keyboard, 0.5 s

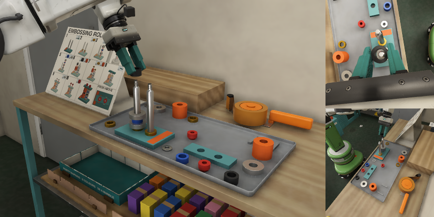R -78 220 874, 42 84 -35, -64 0 -77, 32. Camera 432, 0 37 93, 100 0 0

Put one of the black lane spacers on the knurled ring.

> f38 w1 x10
